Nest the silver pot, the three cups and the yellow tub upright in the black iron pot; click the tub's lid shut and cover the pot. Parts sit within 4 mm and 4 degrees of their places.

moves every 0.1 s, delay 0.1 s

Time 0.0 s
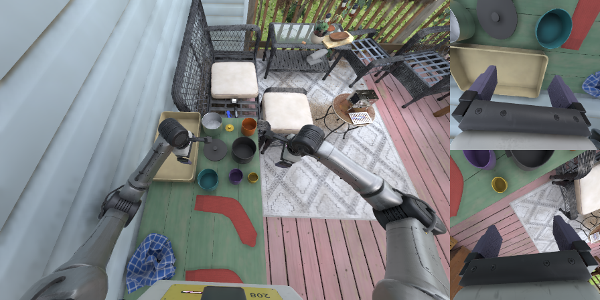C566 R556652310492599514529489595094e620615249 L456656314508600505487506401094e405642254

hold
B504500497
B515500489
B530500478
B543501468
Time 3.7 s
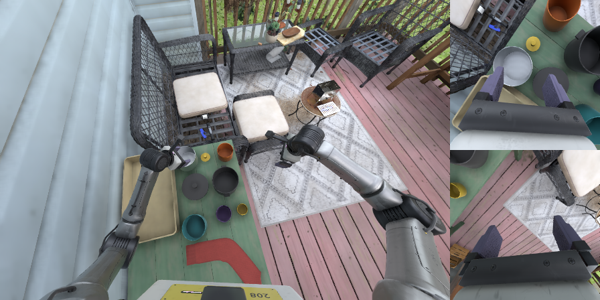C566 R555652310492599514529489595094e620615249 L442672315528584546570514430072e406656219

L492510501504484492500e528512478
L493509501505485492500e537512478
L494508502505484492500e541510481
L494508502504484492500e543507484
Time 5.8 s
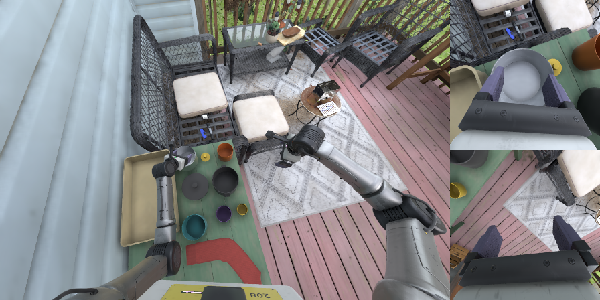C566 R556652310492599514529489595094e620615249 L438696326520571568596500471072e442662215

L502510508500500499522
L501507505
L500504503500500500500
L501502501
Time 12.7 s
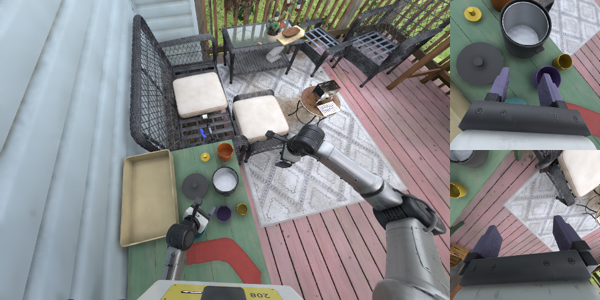C566 R555651310492599514529489595094e620615249 L473683255537571560585500447054e442642147

L471500454499491500500
L470500454499491500500
L471502457500491500500
L479514471500492500500
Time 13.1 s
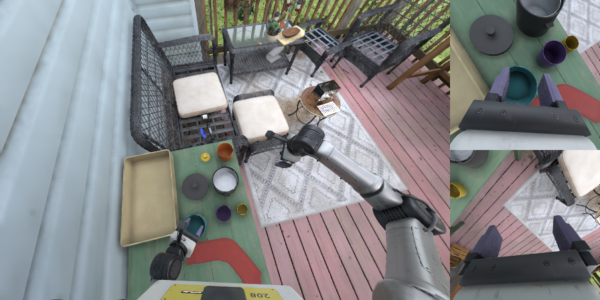C566 R555652310492599514529489595094e620615249 L460683235529571564591500458054e437624129

L487524487500495500500
L497524502
L501518507
L502510506
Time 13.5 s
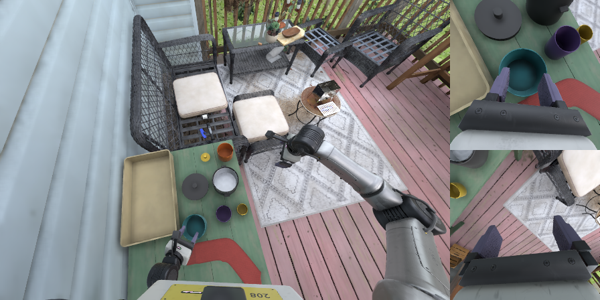C566 R555652310492599514529489595094e620615249 L458692233526571565593500462054e436624130

L501504503
hold
hold
hold
L502505504500499500500e501505504
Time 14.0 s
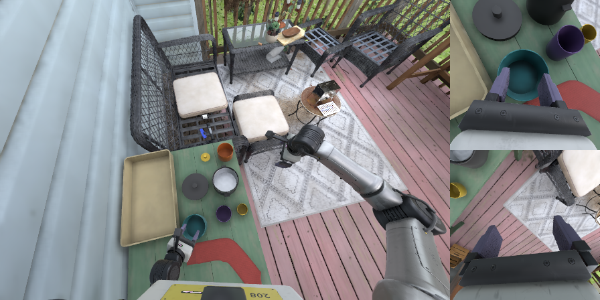C566 R556652310492599514529489595094e620615249 L458693234526571565593500462054e437626130

L504511508
L505515511
L505515511
L504513510
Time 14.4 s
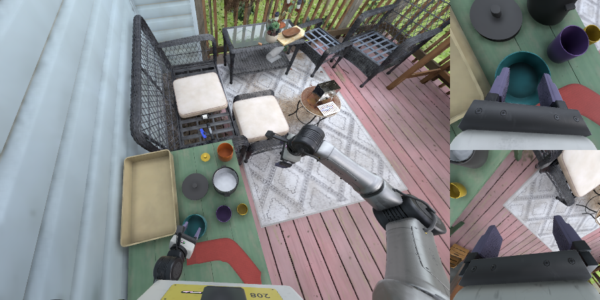C566 R556652310492599514529489595094e620615249 L459698238526571565593500463054e438631135

L504510508500500500525
L502507505
L501504502
hold
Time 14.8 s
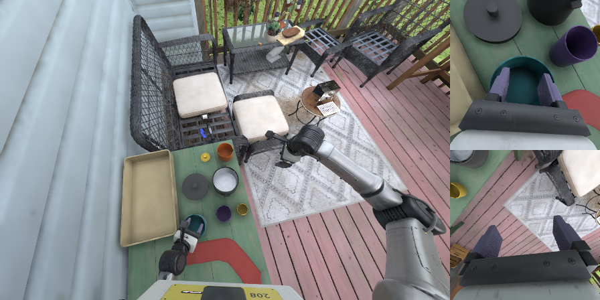C566 R556652310492599514529489595094e620615249 L460702240526571565593500463054e439633137

L500501500
hold
hold
hold
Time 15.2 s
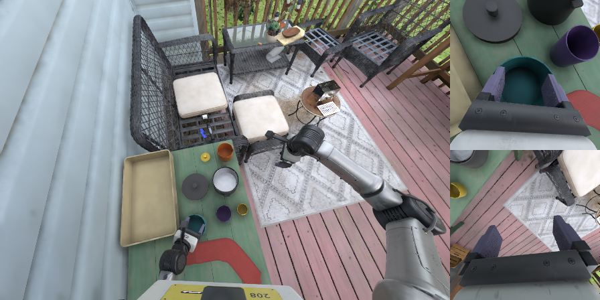C566 R555652310492599514529489595094e620615249 L461702241526571565593500463070e439633137

hold
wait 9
L500488500
L500475500
L500460500e507487488
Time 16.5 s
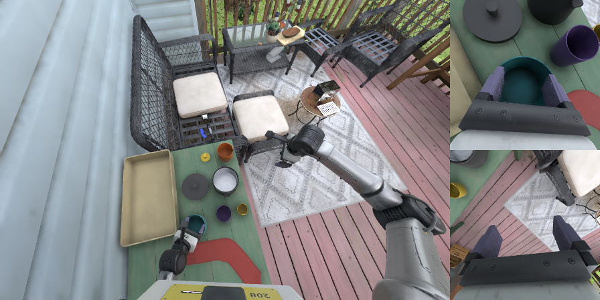C566 R556652310492599514529489595094e620615249 L461699241526571565593500463071e441632136

L501452501e509485487
L504448506e515488491
L508451512e519497500
L517464525501505500500
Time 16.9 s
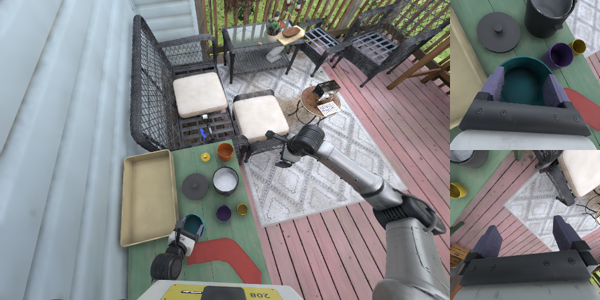C566 R555652310492599514529489595094e620615249 L461679242526571565593500463071e446627133

L525479536501509500500
L530490543501511500500e504543546
L531497544500511500500e501543552
L530499544500511500500e505538555
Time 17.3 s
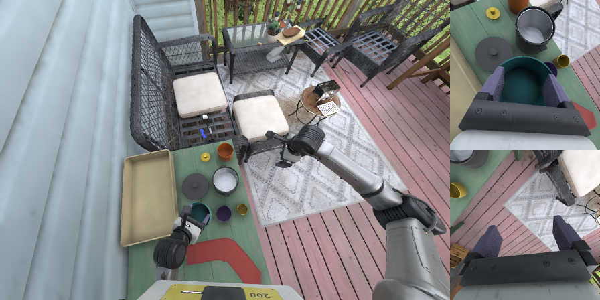C566 R556651310492599514529489595094e620615249 L472671257534571562588501452071e449643150

L531499544500510500500e510532556
L532499544500510500500e511527556
L532499544500510499500e503525559
L531499543500510499500e501521559
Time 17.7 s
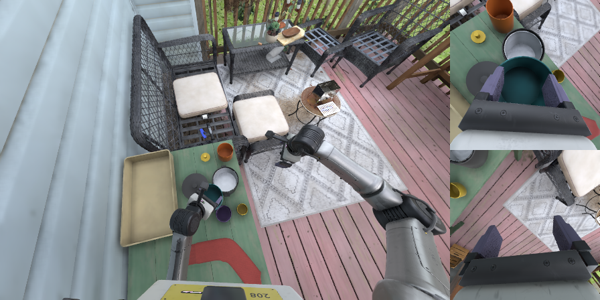C566 R556652310492599514529489595094e620615249 L485671276542571556580500439071e453655174

L528500542500510500500e504515556
L525501535500509500500e506509547
L520503527500507500500e504505535
L511508515500504500500
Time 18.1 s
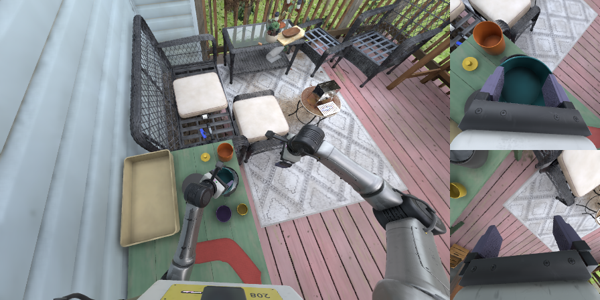C566 R556651310492599514529489595094e620615249 L496671292550571550571500429071e454660194

L505512507
L502510502
hold
hold
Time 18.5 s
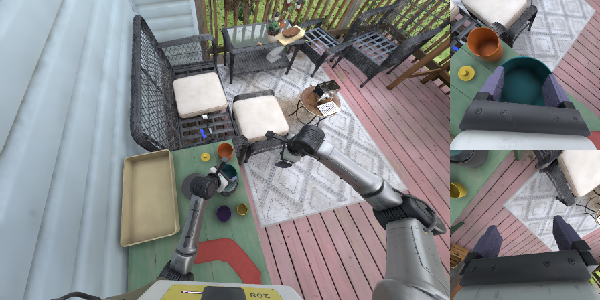C566 R556652310492599514529489595094e620615249 L499675295551571549569500428071e454660196

L499500500
hold
hold
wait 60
L500507500
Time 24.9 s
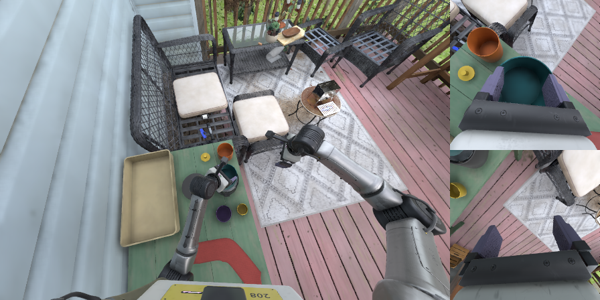C566 R556652310492599514529489595094e620615249 L498675295551571549569500428072e454660196

L501515500
L500526500
L500533500e491501498
L499538500
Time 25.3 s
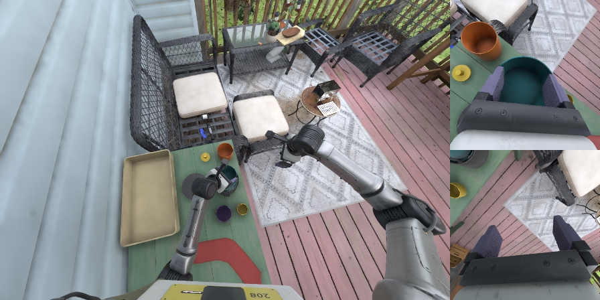C566 R556651310492599514529489595094e620615249 L499685295551571549569500428072e452660195

L499537500
L500531499
L500523499
L500514500
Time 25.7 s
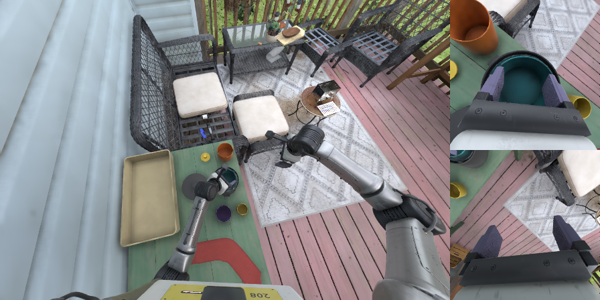C566 R556652310492599514529489595094e620615249 L499698295551571549569500428072e451661195

L499507501
hold
hold
hold
L500501499500500500490
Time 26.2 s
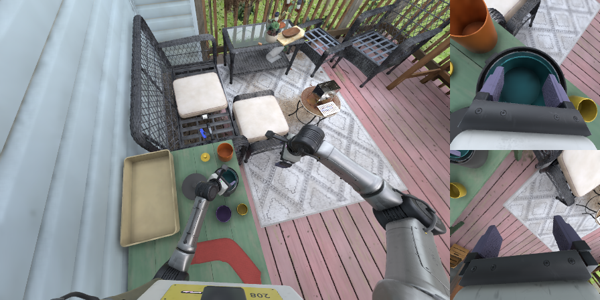C566 R556652310492599514529489595094e620615249 L499700296551571549569500428072e450661195

L500500499500501500490
L500500499500501500490
hold
hold
hold
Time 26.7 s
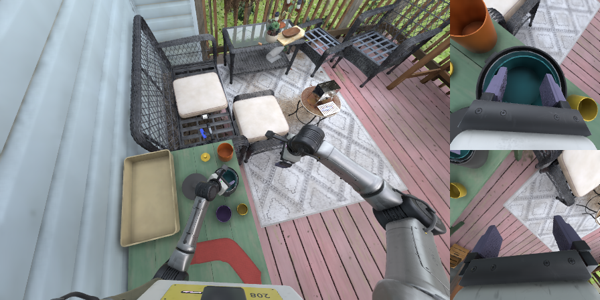C566 R556652310492599514529489595094e620615249 L499700295551571548568500427062e450661195

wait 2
L500489500
L500477501500500500474e501500500
L498467507e502500505
L495464515e502501514
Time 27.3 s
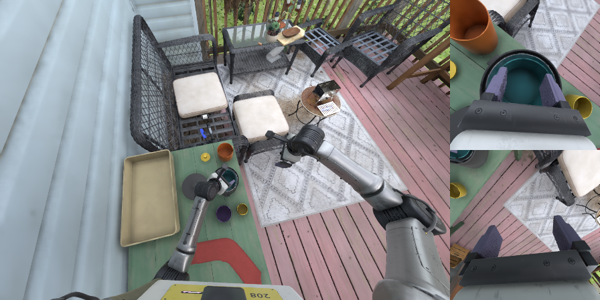C566 R556652310492599514529489595094e620615249 L499693296551571548568500427062e451661196

L490472529501501499500e496503529
L486485541501503499500e489503541
L483494547501504499500e486501548
L484497548501504499500e487498547
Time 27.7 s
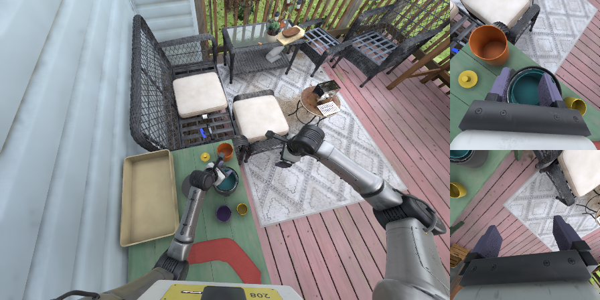C566 R555652310492599514529489595094e620615249 L494684309553570547567500425044e447661211

L487502546501504499500e488495546
L491507544501503499500e492493543
L500516537501502499500e499492536
L508522528e505492528
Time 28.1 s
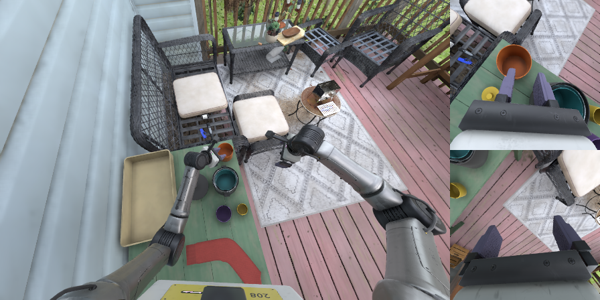C566 R555652310492599514529489595094e620615249 L489685328557569545563500422036e444659229

L511521517
L509515508
L505509503
hold
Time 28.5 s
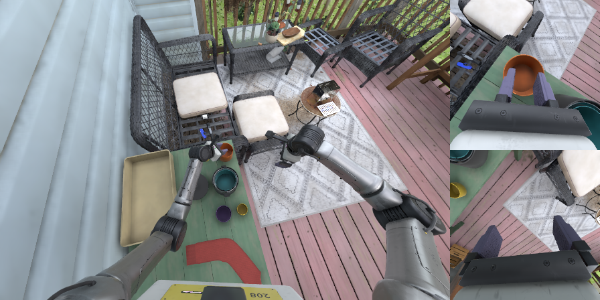C566 R556652310492599514529489595094e620615249 L493693335557568545562500422036e446657235

hold
hold
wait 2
L503506502
L507511505
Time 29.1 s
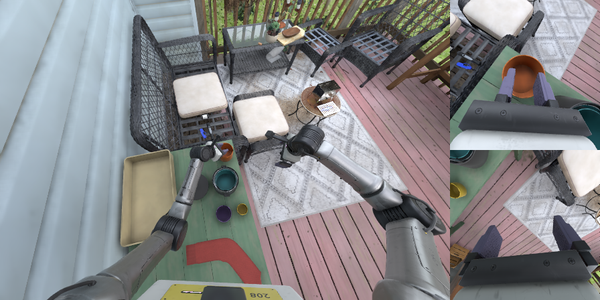C566 R555652310492599514529489595094e620615249 L493694335557568546562500422036e447657235

L510515507
L510515507
L508514505
L506511504500500500525
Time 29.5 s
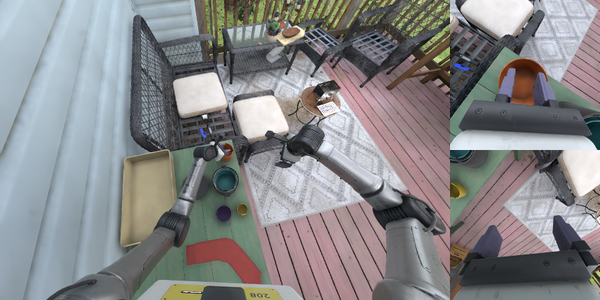C566 R556652310492599514529489595094e620615249 L497700338557568545562500422036e449655239

L504507503
L502504502
hold
hold
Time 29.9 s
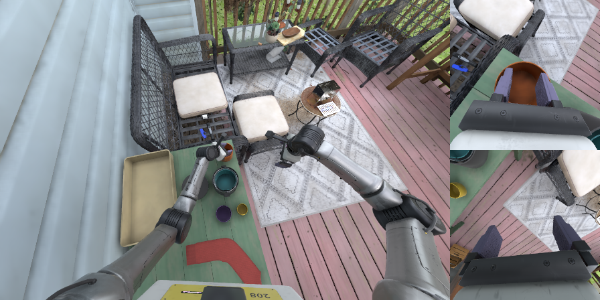C566 R556652310492599514529489595094e620615249 L498703339557568545562500422049e450654241

hold
hold
hold
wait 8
L500489500
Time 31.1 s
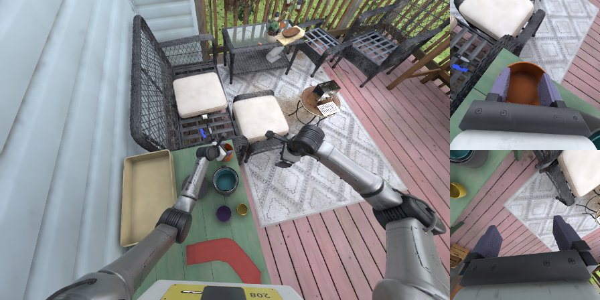C566 R556652310492599514529489595094e620615249 L498703339557569545562500422052e450654241

L500476500
L501460501
L501451500e498502497
L501448495
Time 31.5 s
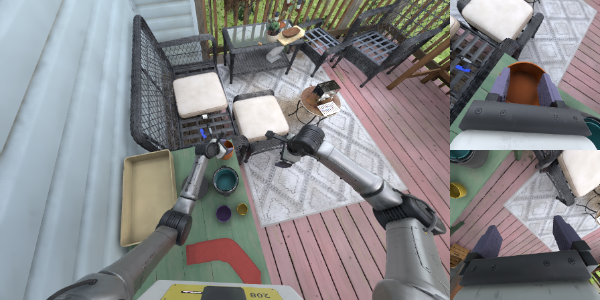C566 R556652310492599514529489595094e620615249 L498688339557568545562500422052e450655239

L500452488
L501464473499499500500
L501477459500498500500
L501490449500497500500e500512453
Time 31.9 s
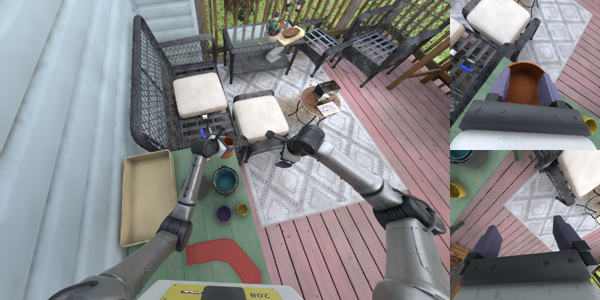C566 R556651310492599514529489595094e620615249 L498672328556569546564500423052e451658230

L500497447500497500500
L500500447500497499500
L501500448500497499500
L501502454500498500500e499501454
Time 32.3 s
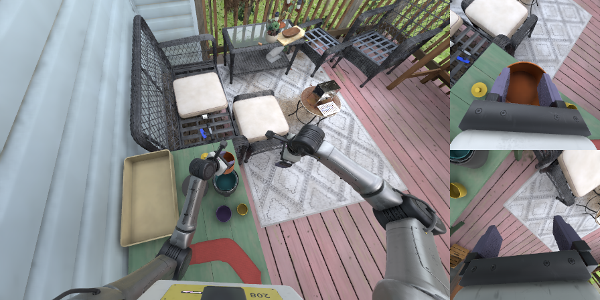C566 R556652310492599514529489595094e620615249 L498671306554568549567500426052e452661208

L501505464500498500500e497500463
L500509478
L501512489
L501509497
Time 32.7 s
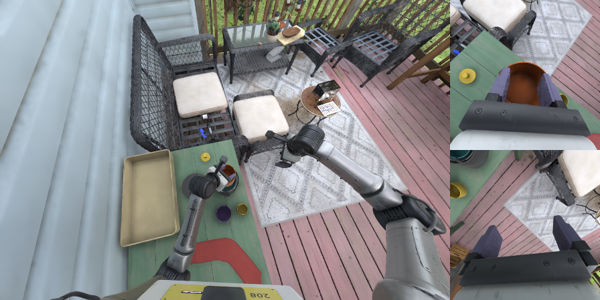C566 R556651310492599514529489595094e620615249 L499674296553568550569500427053e451661196

L500505499
hold
hold
hold
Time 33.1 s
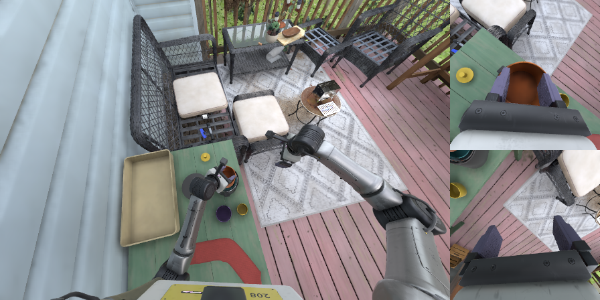C566 R556651310492599514529489595094e620615249 L499676295553568550569500427053e451661196

hold
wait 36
L500506501
L500514501
L499524501
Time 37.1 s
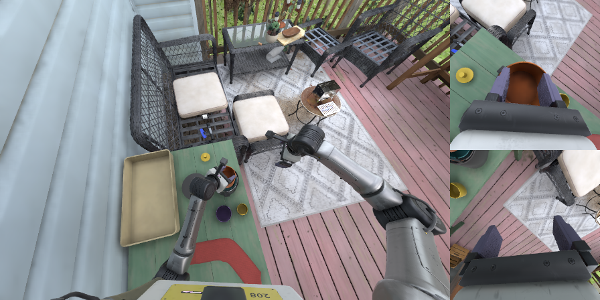C566 R556651310492599514529489595094e620615249 L499677296553568550569500427053e450661196

L499532500
L500537499e492501499
L500536499e492501500
L499529500e494500501
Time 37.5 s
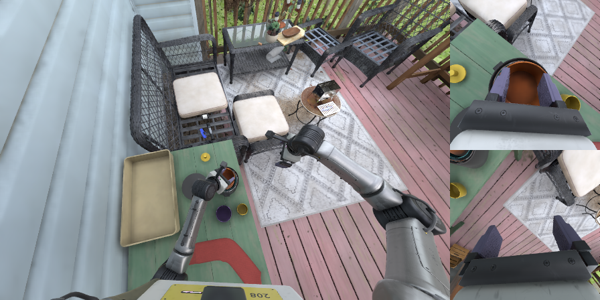C566 R556651310492599514529489595094e620615249 L499691296553568550569500427053e448661195

L500521500e497500502
L500513500e498500501
L500507500e499501500
hold
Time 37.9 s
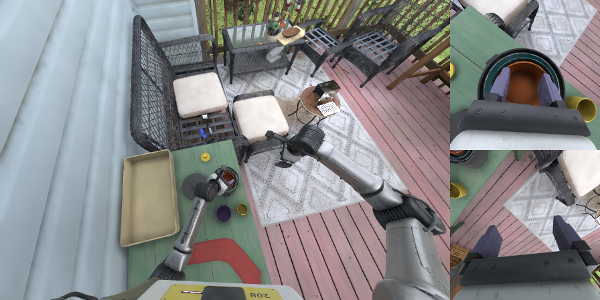C566 R556652310492599514529489595094e620615249 L499699296553568550569500427053e447661196

hold
L500501500500500500494
hold
hold
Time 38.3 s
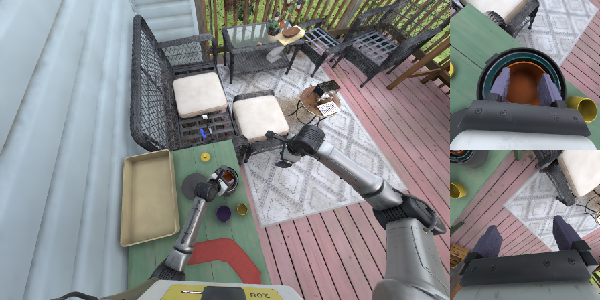C566 R555651310492599514529489595094e620615249 L499699296552569550569500427052e447661196

hold
hold
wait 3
L500489500
L500478499
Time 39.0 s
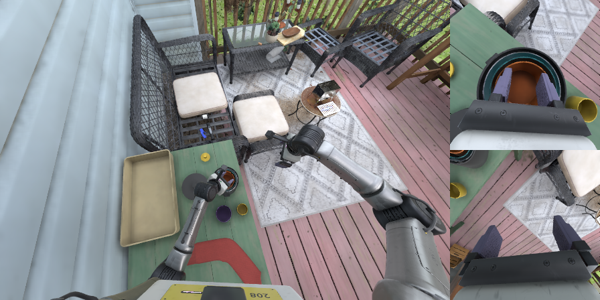C566 R556651310492599514529489595094e620615249 L498698296552569550569500427047e448661195

L498467493
L496465484500500500465e498498484
L492474470500501500500
L488488458500503500500
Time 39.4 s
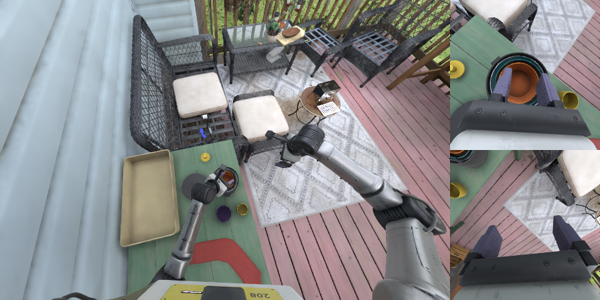C566 R556651310492599514529489595094e620615249 L497685289553569550568500427047e447660188

L486497451500503500500
L486500450499503501500e477488456
L487501451499503501500e476485457
L487502451500503500500e475482457
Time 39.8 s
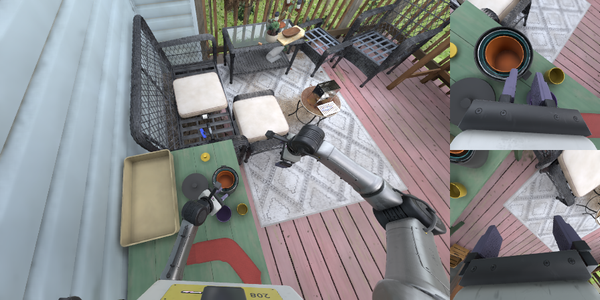C566 R556652310492599514529489595094e620615249 L491684268554570547565500424019e438655170

L487503451500503500500e475479457
L490506453499503500500e477479462
L499516467e487485476
L508525484500501500500
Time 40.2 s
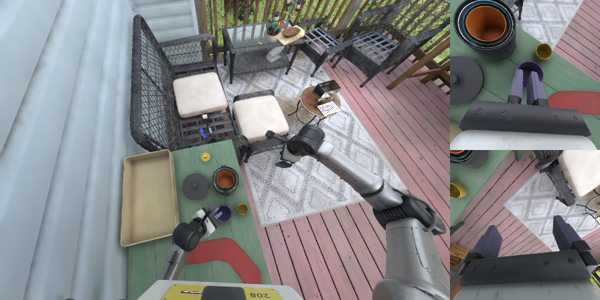C566 R555652310492599514529489595094e620615249 L488687250556570544562500422012e430647154

L511524497
L508516503
L504509503
hold
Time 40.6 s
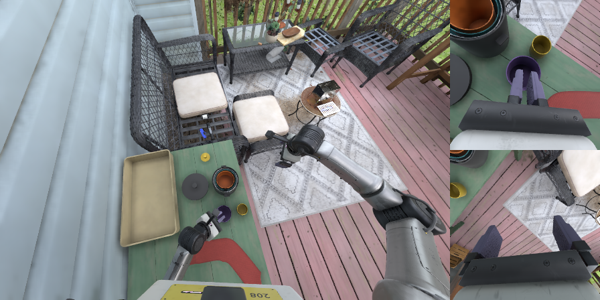C566 R555652310492599514529489595094e620615249 L491695249556570544562500422012e432648156

L501501501
hold
hold
hold
L503505502
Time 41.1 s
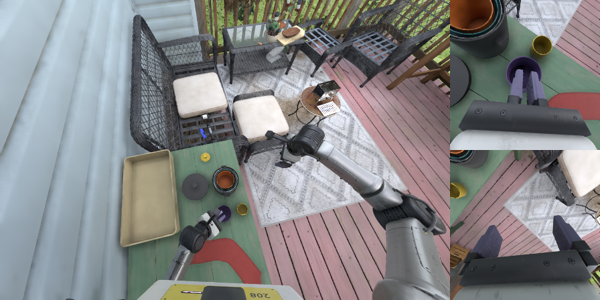C566 R555652310492599514529489595094e620615249 L491695250556570544562500422012e432648156

L507510505
L510514507499500501500
L510515507
L508513507
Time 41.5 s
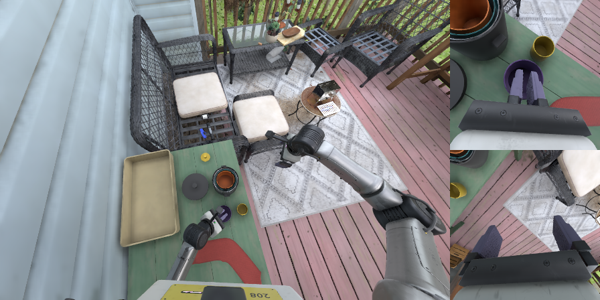C566 R556652310492599514529489595094e620615249 L495700252555571544562500422012e436650159

L506510505500500500527
L504507503
L503504502
L501502501
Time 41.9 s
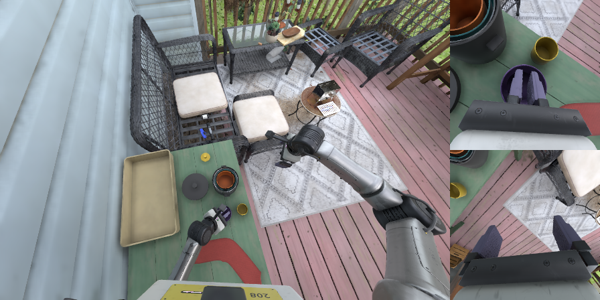C566 R556652310492599514529489595094e620615249 L497704254555571544562500422022e438652162

hold
hold
hold
hold
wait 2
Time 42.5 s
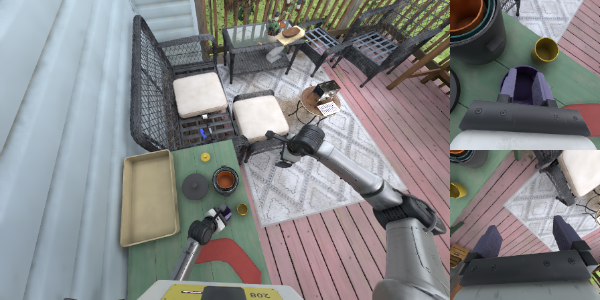C566 R556652310492599514529489595094e620615249 L497704254555571544562500422032e438652162

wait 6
L499490499e498499498
L499477499e500497495
L500463500e505495492
L501454501e509495492
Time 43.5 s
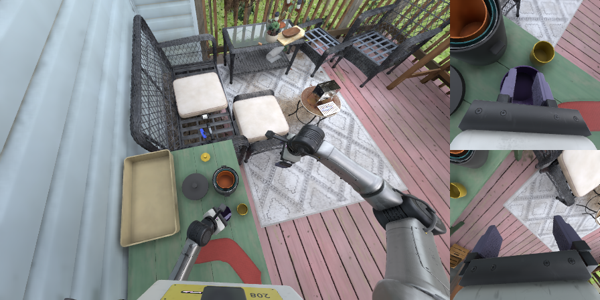C566 R555652310492599514529489595094e620615249 L497695254555571544562500422032e438651160

L501450505e512498496
L500452510e514502504
L501463525500499500500e518509520
L503475539500498500500e520515535
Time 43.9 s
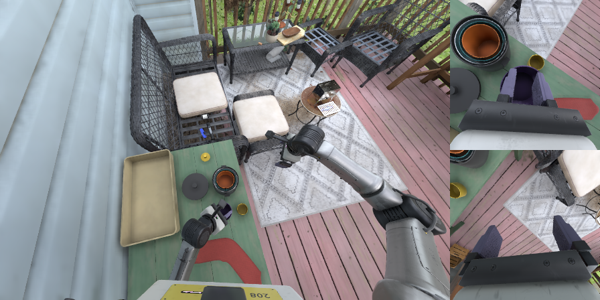C566 R555652310492599514529489595094e620615249 L497676259555571544562500422032e444651162

L503487549500497500500e519517544
L502495551500496500500e517516547
L502499551500497500500e515513548
L502500550500497500500e513510547
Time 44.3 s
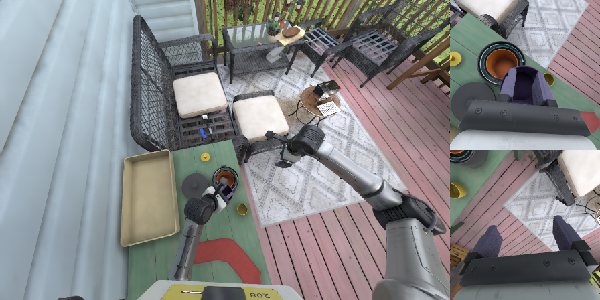C566 R555652310492599514529489595094e620615249 L498673279553571546566500425032e451658182

L502501543501497500500e510506539
L501504534500497500500e507504530
L500508519
L500511509
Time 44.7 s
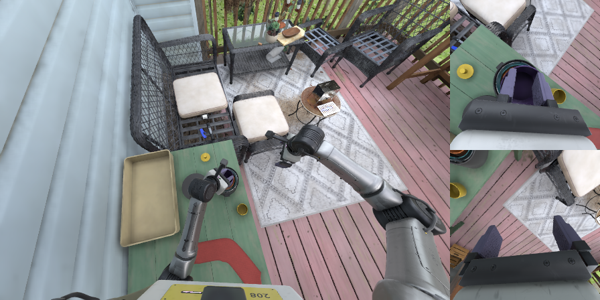C566 R556652310492599514529489595094e620615249 L498674294551571548569500427033e454660195

L500509502
L500505501
hold
hold
